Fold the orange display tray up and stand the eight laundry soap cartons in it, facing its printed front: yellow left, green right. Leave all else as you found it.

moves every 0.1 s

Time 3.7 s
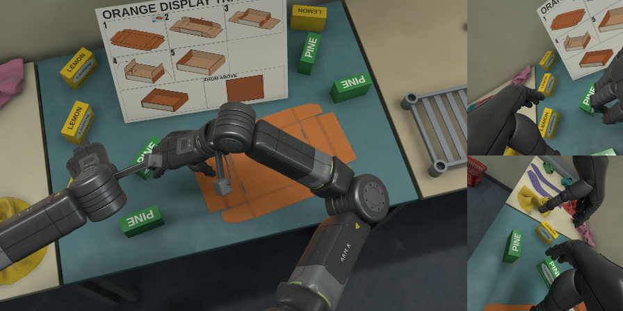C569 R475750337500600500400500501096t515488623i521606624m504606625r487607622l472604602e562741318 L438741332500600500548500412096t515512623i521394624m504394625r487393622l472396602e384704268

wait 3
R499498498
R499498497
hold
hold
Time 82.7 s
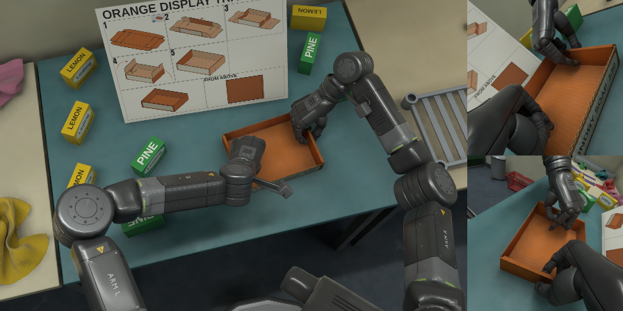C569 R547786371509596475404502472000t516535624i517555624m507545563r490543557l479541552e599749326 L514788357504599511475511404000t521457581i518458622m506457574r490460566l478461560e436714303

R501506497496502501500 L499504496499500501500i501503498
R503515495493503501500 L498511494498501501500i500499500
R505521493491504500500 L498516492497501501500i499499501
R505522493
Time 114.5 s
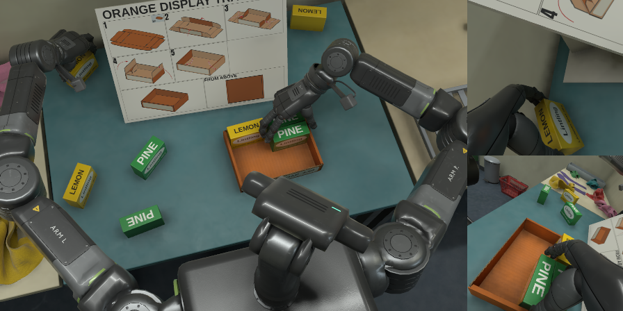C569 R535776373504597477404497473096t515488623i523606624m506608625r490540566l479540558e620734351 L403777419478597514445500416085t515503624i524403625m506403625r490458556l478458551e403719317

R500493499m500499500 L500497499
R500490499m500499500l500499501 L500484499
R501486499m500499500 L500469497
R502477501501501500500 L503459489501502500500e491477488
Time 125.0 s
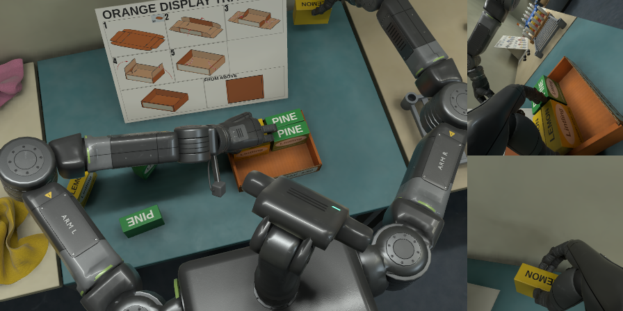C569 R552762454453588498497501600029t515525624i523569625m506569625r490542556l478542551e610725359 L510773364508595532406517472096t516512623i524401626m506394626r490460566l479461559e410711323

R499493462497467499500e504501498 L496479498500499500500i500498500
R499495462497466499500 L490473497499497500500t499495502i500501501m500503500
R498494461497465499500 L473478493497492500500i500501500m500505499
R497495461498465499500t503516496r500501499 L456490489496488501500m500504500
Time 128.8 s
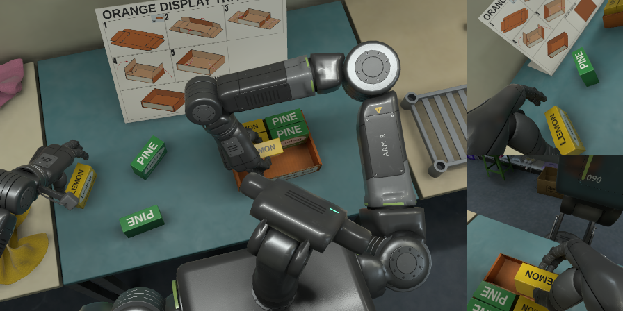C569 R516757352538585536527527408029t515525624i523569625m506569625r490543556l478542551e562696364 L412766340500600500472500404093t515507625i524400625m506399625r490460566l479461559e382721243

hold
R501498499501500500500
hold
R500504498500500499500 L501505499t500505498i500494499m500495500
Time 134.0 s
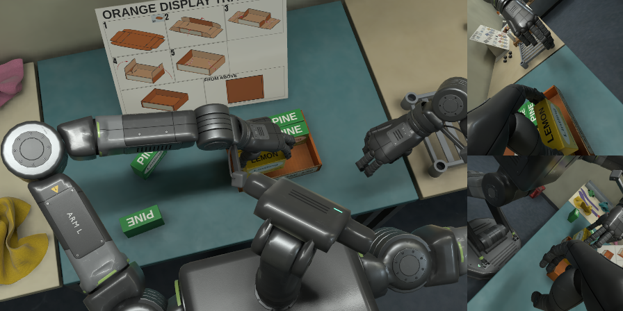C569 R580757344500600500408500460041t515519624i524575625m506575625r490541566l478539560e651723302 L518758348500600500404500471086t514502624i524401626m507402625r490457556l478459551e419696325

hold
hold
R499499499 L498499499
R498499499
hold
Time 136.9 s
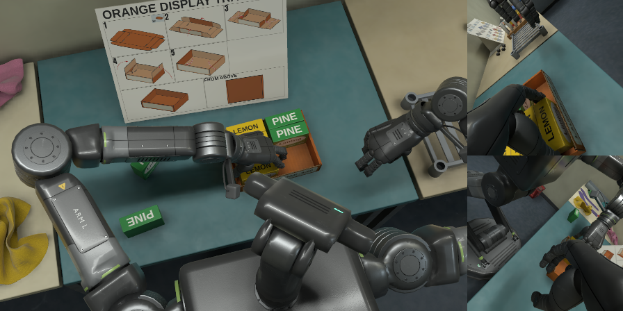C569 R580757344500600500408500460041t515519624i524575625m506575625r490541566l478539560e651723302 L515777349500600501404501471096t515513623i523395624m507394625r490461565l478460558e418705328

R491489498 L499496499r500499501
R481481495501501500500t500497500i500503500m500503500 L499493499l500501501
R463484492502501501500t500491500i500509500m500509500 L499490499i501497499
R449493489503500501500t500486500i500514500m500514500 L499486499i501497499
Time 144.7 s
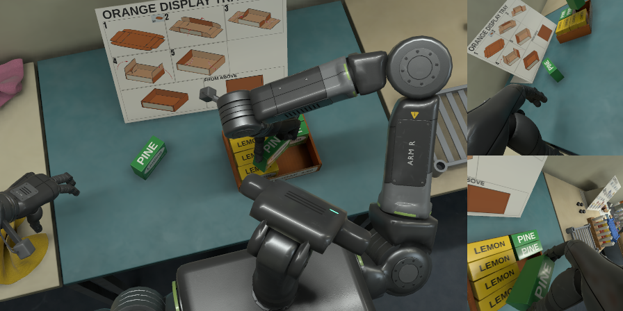C569 R523753355511596474566513574088t515496625i523600626m506598626r490543556l478541551e574675355 L408757319500600499441500420088t515505625i524402626m506402625r490460566l478461560e387729228

R535504516499534501500
R534505516499533501500
R530504514499528501500
R524503510499522500500 L501499499
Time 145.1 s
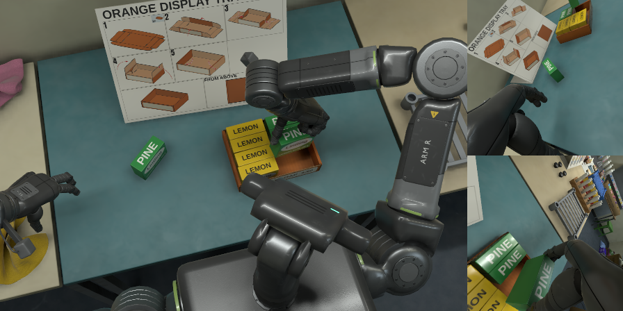C569 R536755362495595470593515534088t515496625i523600626m506598626r490543556l478541551e586678355 L408757320500600499441500420088t515505625i524402626m506402625r490460566l478461560e387729228

R514501505500513500500
hold
hold
hold
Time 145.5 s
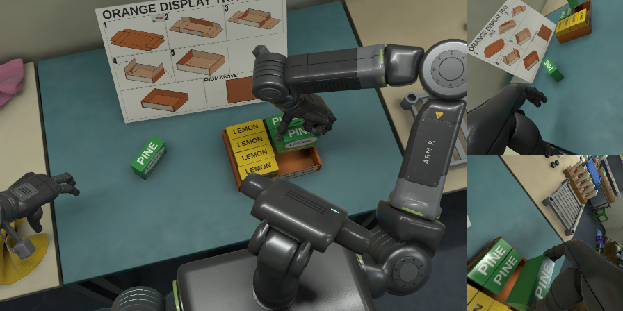C569 R538756363493595471595515527088t515496625i523600626m506598626r490543556l478541551e589679355 L408757319500600499441500420088t515505625i524402626m506402625r490460566l478461560e387729228

hold
R502510500 L512499510t500502500i500498500m500498500
R501522500e496508506 L524499520500499500500
R501531500e494511508 L535499530m500498500
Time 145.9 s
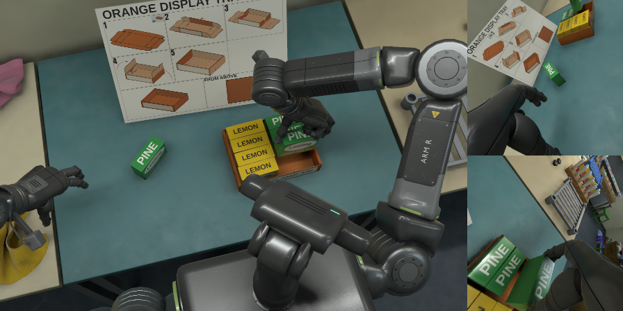C569 R538762363493595471595515527088t515496625i523600626m506598626r490543556l478541551e588681356 L414757325500600499441499419092t515507625i524400626m506400625r490460566l478461560e385727232

R501530500500500501500 L540499535500498500500
R501527500t499513502i499490502 L543499537
R500522501 L544499537501498500500
R499517504 L544501537
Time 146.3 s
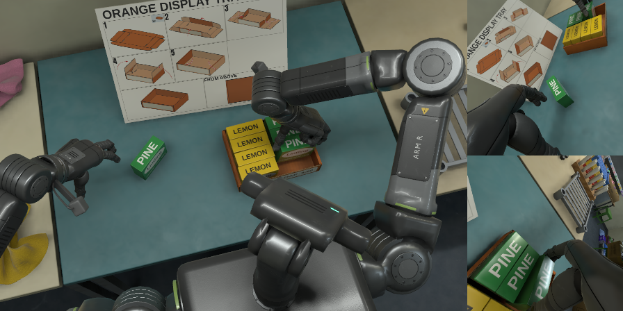C569 R538772364493595471595516527088t514496625i523599626m506598626r490543556l478541551e586686359 L430757340500600499443499418093t515507625i524400626m506400625r490460566l478461560e381718250

R499512505t500510502i500494501m500496500 L543505537e499476555
R500506503t500503501i500498501m500499500 L541512535501499500500e503478555
R501502501t501501500i500501500m500501500 L539517533501498500500e507482554
Rt501501500i501502499m500502500 L533519528e509489546
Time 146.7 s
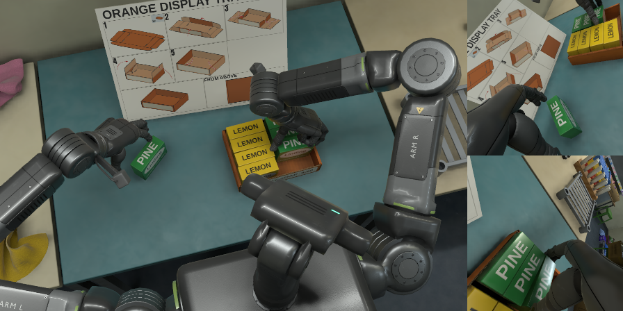C569 R538775365493595471595515527093t513491624i523600626m506598626r490543556l478541551e585688361 L446763353500600499444499417092t515507625i524400626m506400625r490460566l478461560e382709272

R501499500t501501500i501502499m500503500 L526516523
R501496499t502501501m500504500 L515508512501499500500
R501493499t502501500 L506502503
R501490498m500502500
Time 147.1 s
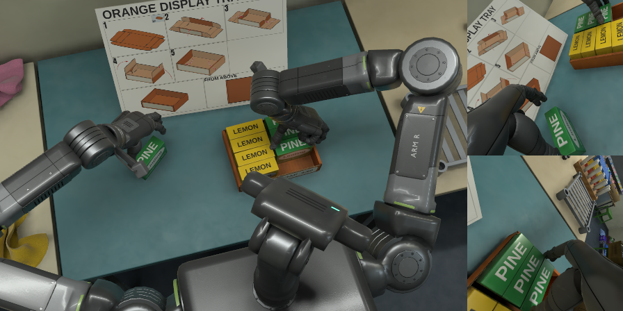C569 R538774365493595471595516527094t515491624i523598627m506601626r490543556l478541551e585688360 L451766358500600499445500416092t515507625i524400626m506400625r490460566l478461560e384707282

R501486498500499500500t500499500i500505499m500504500r500499502l500500502 L500499499
R504478500501496500500t500498500i500507498m500504500r500498503
R508471502501491500500t500504501i501503499m500498500r500497510l501498508
R516474504502482500500i501497500r500498508
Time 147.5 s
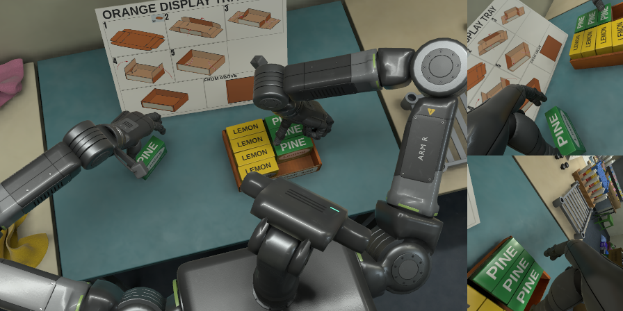C569 R540765366495596471592515535095t515493624i524602626m506603626r490540563l479540557e588684358 L451766358500600500445500416092t515507625i524400626m506400625r490460566l478461560e384707282

R522483506504472500500e525488486
R527490507505467500500t500501500i500499500m500501500e532493485
R529492508505465500500t500505501i500499501m500498500e539497482
R529493507504465501500t500500499i500499500m500499500e545503479
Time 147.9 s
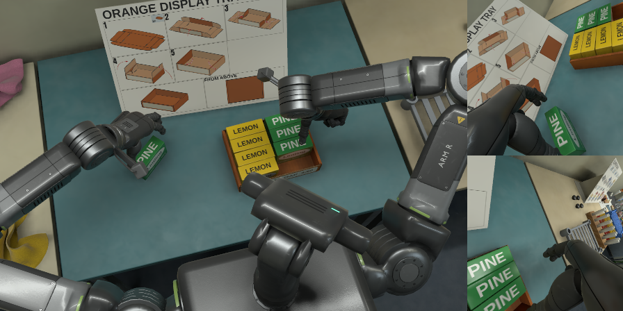C569 R550761369506597478568512573088t515497625i524599626m506601626r490540566l479539559e600681352 L451766358500600500445500416092t515507625i524400626m506400625r490460566l478461560e384707282

R529493506504465501500t500502501e551507475
R528493504504465502500t500508501i499496500m500497500r500501498l500500498e556521473
R528494502504466503500t500500499i500502500m500501500r500501500l500499500e562534468
R529495500504465503500t500505500i500499500m500498500r500500499l500500499e565546460
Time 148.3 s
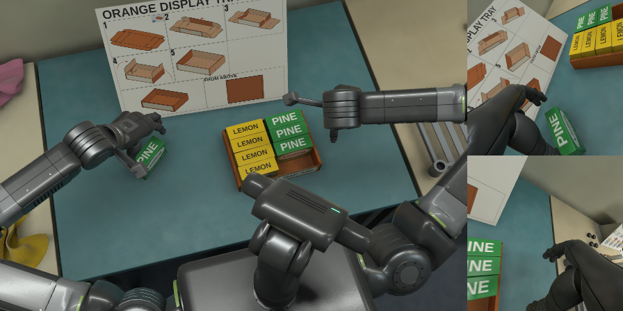C569 R560759371511598486532510594082t515502626i524597626m506599626r490541565l479539559e623688341 L451766358500600500445500416092t515507625i524400626m506400625r490460566l478461560e384707282

R529495499503465503500t500494498i500502499m500499499r500500501l500500501e561552452
R529496496503465503500t500495499 L500499499
R529497494502465504500r500500501
R528497492502465504500
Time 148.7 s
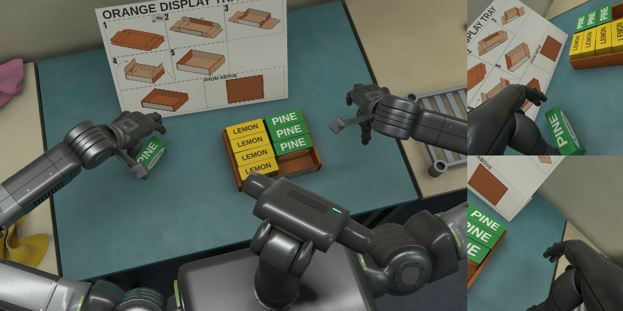C569 R573757371510599496479506597088t515496624i524599625m506598625r490541566l478539559e645710320 L451766358500600500445500416092t515507625i524400626m506400625r490460566l478461560e384707282

R529498491501465504500
R529499489501465505500
R529499489500465505500e504547457
R529499488500464504500
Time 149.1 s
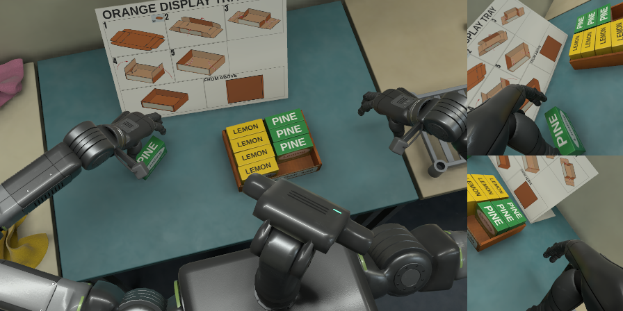C569 R585757367505600500436503577088t515495624i524599625m506598625r490540566l478539559e651731298 L451766358500600500445500416092t515507625i524400626m506400625r490460566l478461560e384707282

R527499489500465504500
R524500490499469503500
R520499493499475502500
R511499496499485501500
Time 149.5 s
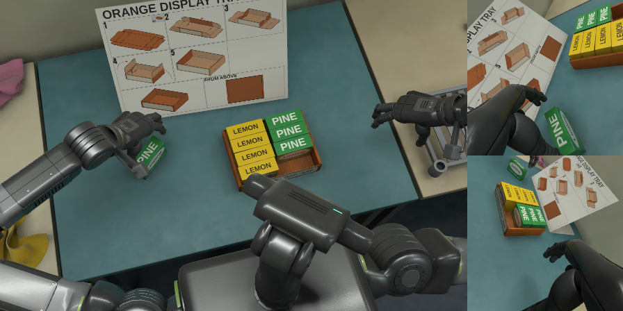C569 R593757363500600500412500547088t515495624i524599625m506598625r490540566l478539559e651738292 L452766358500600500445500416092t515507625i524400626m506400625r490460566l478461560e384707282

R504499498
hold
hold
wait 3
R498499500 L498500499
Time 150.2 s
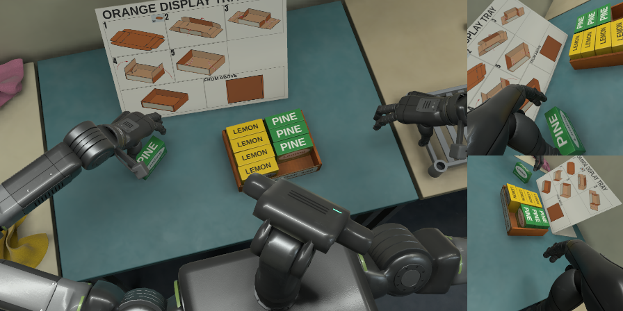C569 R594757363500600500411500545088t515495624i524599625m506598625r490540566l478539559e651737292 L452766358500600500445500416092t515507625i524400626m506400625r490460566l478461560e384707282

hold
hold
hold
L499510500t500503499i500496499m500496500
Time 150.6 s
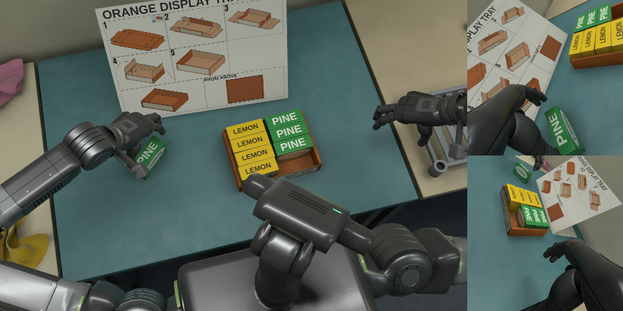C569 R594757363500600500411500545088t515495624i524599625m506598625r490540566l478539559e651737292 L451766358500600500445500416092t515507625i524400626m506400625r490460566l478461560e384707282

L499520500
L499526500
L499523500t500496501i500505501m500503500
L499515500t500493501i500508501m500509500
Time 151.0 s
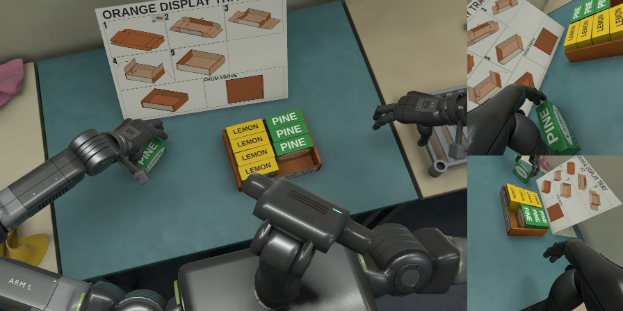C569 R594757363500600500411500545088t515495624i524599625m506598625r490540566l478539559e651737292 L451776358500600500445500416094t515508624i524399625m506398625r490460566l478461560e384711283

L499506500m500512500
L500501500t500499500i499500500m500505500
Lt500496501i500501500m500501500
Lt500487502i500504501m500503500r500500497l501500498
Lt500480502i500508501m500506500
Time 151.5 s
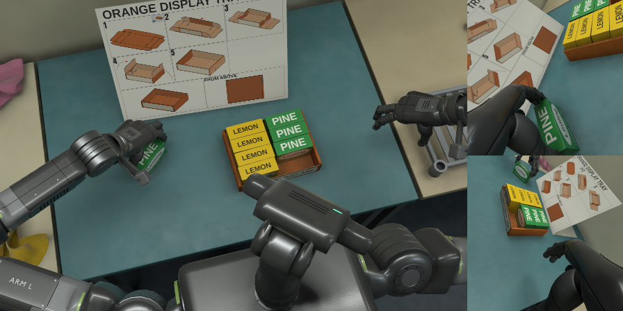C569 R594757363500600500411500545088t515495624i524599625m506598625r490540566l478539559e651737292 L451777358500600500445500416088t515506624i524402626m506403625r490460566l478461560e384711283

Li499509501m500508500r500500497l501500497
Lt500482501i499510501m500510500r500500497l501500497
Lr500500497
L499497500r500500497l500500498
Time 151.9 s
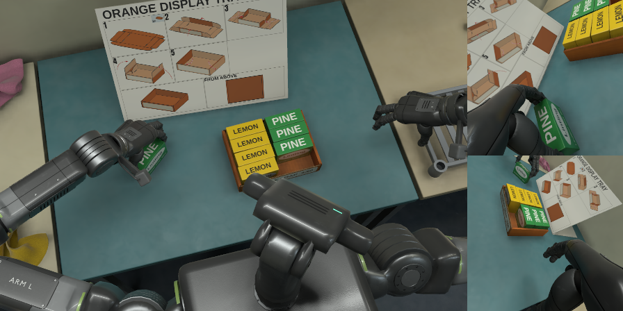C569 R594757363500600500411500545088t515495624i524599625m506598625r490540566l478539559e651737292 L451777358500600500445500416085t515503624i524403625m507403625r490460562l479461556e384711283

L499485500r500500497l500500498
L500470500
L503459499500501500500t501482502r500499497l500499498e501484496
Re499503502 L509455499500502500500e503481501
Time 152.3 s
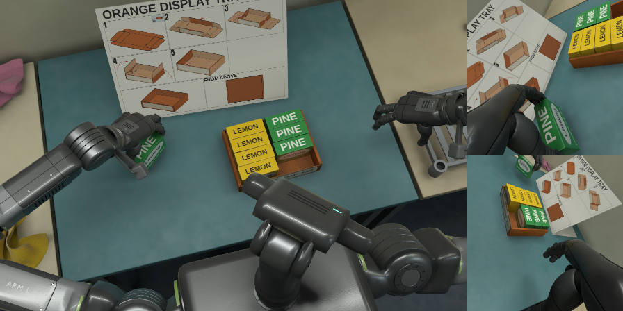C569 R593757363500600500411500545088t515495624i524599625m506598625r490540566l478539559e651737292 L452765358500600500444500417085t515503625i524403625m507403625r491460558l479460553e384708282

L524461499499506500500e508478513
R500501499 L539472499498509501500r499499499l500499499
L552482499498512502500
L558489498498513502500
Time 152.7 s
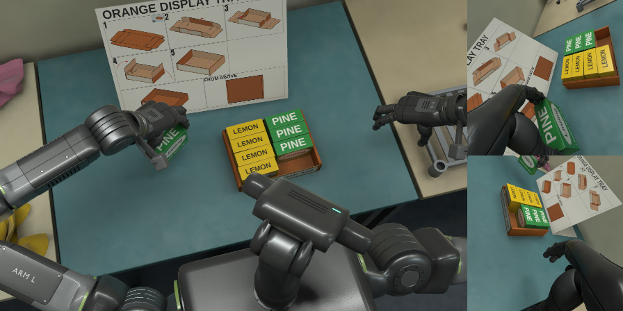C569 R594757363500600500411500545088t515495624i524599625m506598625r490540566l478539559e650738293 L465755358498600498436498423085t515503625i524403625m507403625r490459557l478459552e389700291

L559494497498513502500r500499499l500499499e530484546
L559494497498513501500e534483544
L560494497498514501500e539485544
L560493497498514502500e541488542
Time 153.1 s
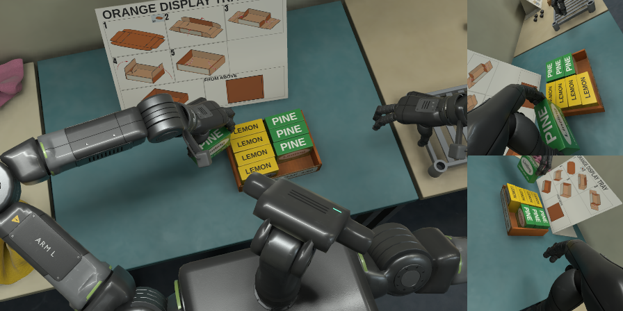C569 R594757363500600500411500545088t515495624i524599625m506598625r490540566l478539559e650738293 L492753357494600496422493438085t515503625i524403625m507403625r490458556l478458551e402693309

L560494497498514502500e546489540
L559496497499513502500e548493537
L559499497499513502500e551495534
L559501496499514502500e555499532
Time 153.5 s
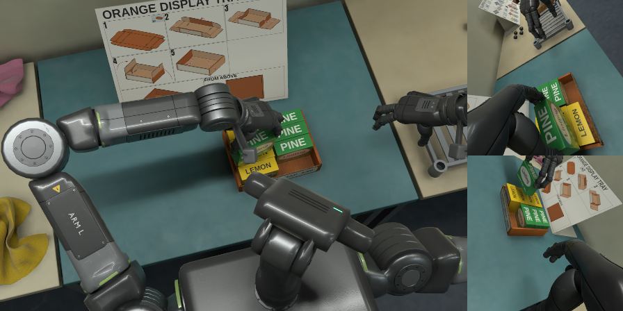C569 R594757363500600500411500545088t515495624i524599625m506598625r490540566l478539559e650738293 L515753356490599495412488454085t515503625i524403625m507403625r490458556l478458551e421690325

L559504497499514502500e555504529
L557507497499513502500e555507525
L549508497499511502500e549508519
L539505497500509501500e541507513
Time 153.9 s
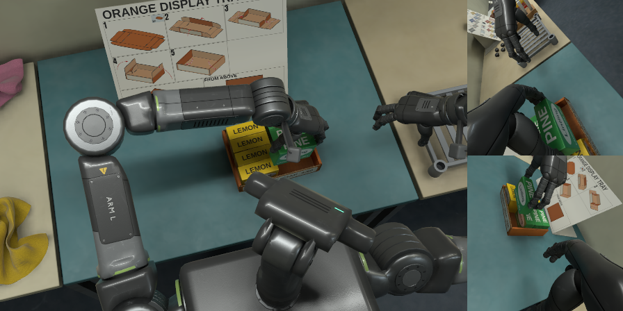C569 R594757363500600500411500545088t515495624i524599625m506598625r490540566l478539559e650738293 L535755356486599495406485469085t515503625i524403625m507403625r490458556l478458551e443692335

L521503498
hold
hold
hold
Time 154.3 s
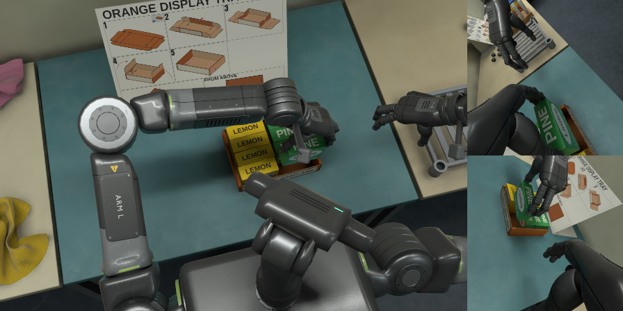C569 R594757363500600500411500545088t515495624i524599625m506598625r490540566l478539559e650738293 L540756355485599496405485473085t515503625i524403625m507403625r490458556l478458551e448694336

hold
L499509499501501500500
L499520498
L499529498501501500500
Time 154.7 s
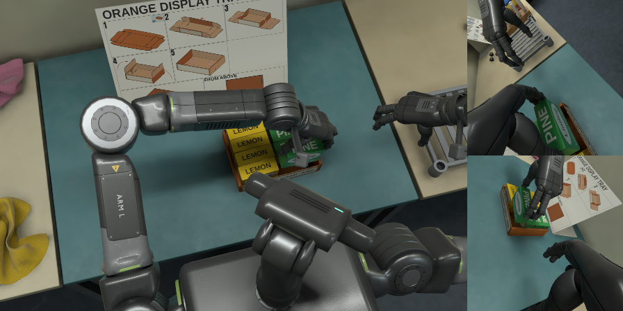C569 R594757363500600500411500545088t515495624i524599625m506598625r490540566l478539559e650738293 L540762355485599497405485473085t515503625i524403625m507403625r490458556l478458551e448695337

L499529499
L499526500501500500500e504508503
L498521500
L498516502501500500500
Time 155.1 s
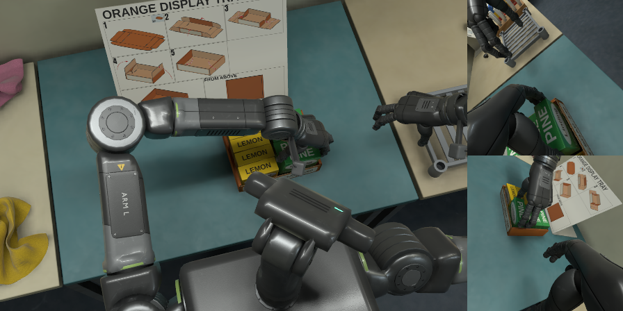C569 R594757363500600500411500545088t515495624i524599625m506598625r490540566l478539559e650738293 L540772356485599497405485473085t515503625i524403625m507403625r490458556l478458551e449699338

L498512503t501487501i500507501m499507500r500499500
L498506503t500496500i500502500m500502500
Lt499500500i500499500m500499500r500501500
Lt499501500i500499500m500498500r500501500
Lt499501500i500498500m500498500
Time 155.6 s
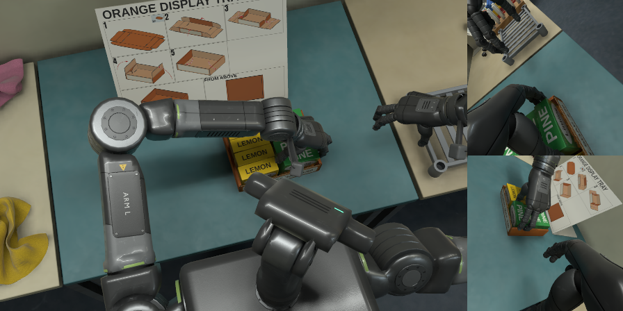C569 R594757363500600500411500545088t515495624i524599625m506598625r490540566l478539559e650738293 L540775357485599498405485473089t516505624i524401625m507401625r490458556l478458551e449702339

Lt499502500i500498500m500498500
Lt498506499i500496500m500494500r500500501l500501501
L499500499t498508498i500494499m500493500r500502503
Lt499507498r500501506l501502505
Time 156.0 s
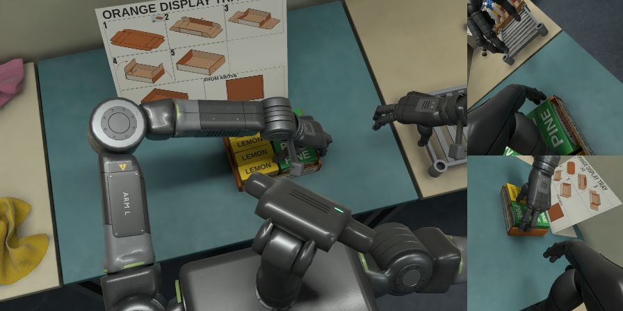C569 R594757363500600500411500545088t515495624i524599625m506598625r490540566l478539559e650738293 L540775357485599498405485473096t515511623i524395625m507395625r490459558l478459552e449702339

Lt499505498r500501504l501501504
Lt500502499r500500503
Lt500499500r500500502l501501503
Lr500500502
Lt500498501r500500502l500501502
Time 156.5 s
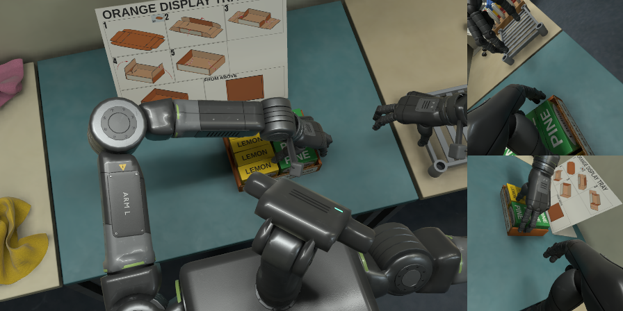C569 R594757363500600500411500545088t515495624i524599625m506598625r490540566l478539559e650738293 L540775357485599498405485473096t515513622i524394624m507394625r490460563l479461558e449702339

Lr500500502l500500502
Lr500500502
hold
hold
hold
hold
Lt501500500
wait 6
L499498499
L499497499
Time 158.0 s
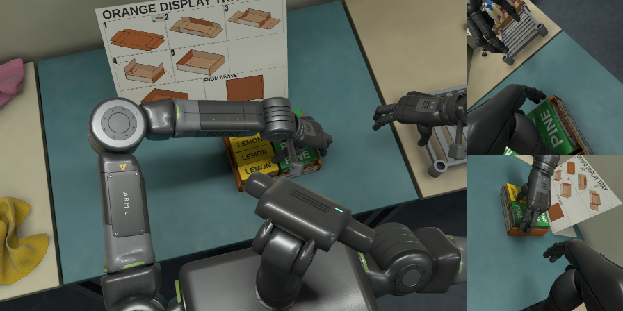C569 R594757363500600500411500545088t515495624i524599625m506598625r490540566l478539559e650738293 L540775357485599498405485473096t516512623i524394624m507394625r490460566l479461559e449702339

L499495499
L499494499t499500500
L499491500
L499486500
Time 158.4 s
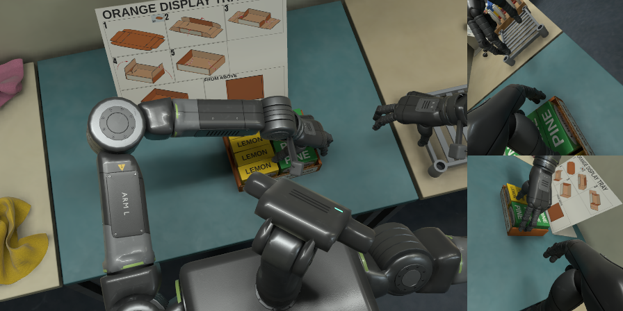C569 R594757363500600500411500545088t515495624i524599625m506598625r490540566l478539559e650738293 L540773357485599498405485473096t515512623i524394624m507394625r490460566l479461559e449701339

L496478499
L490472496501501500500t500492501i500506501m500503500
L472477490501502499500i500507501m500506500e471488490
L454486485500503498500i500506501e454493485
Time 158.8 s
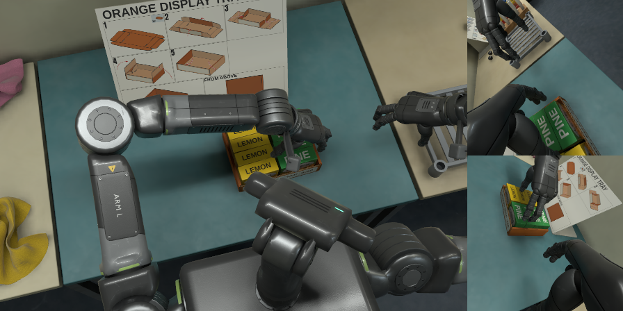C569 R594757363500600500411500545088t515495624i524599625m506598625r490540566l478539559e650738293 L537765356485599499405485474096t515508624i524398625m507395625r490460566l479461559e443697336

L442493483499503497500i500501500m500501500e443500480
L441495483500504498500i500501500m500503500e442504476
L441496482500504498500e443507471
L443496482500504498500e444508466
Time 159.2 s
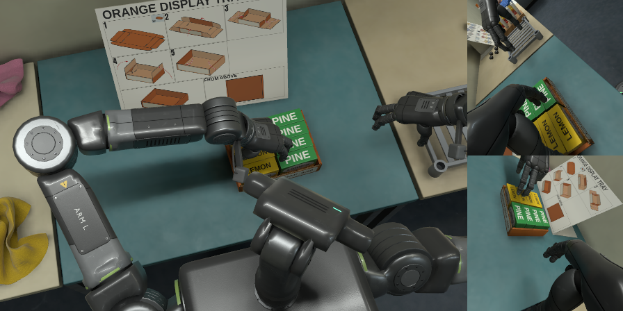C569 R593757363500600500411500545088t515495624i524599625m506598625r490540566l478539559e650738293 L515762350488599500403489478089t515504624i524402625m507400625r490460566l479461559e420698327

L442496482500503498500e446511461
L441496482499503498500e448513456
L441495482499504498500e451514451
L442496483499504498500
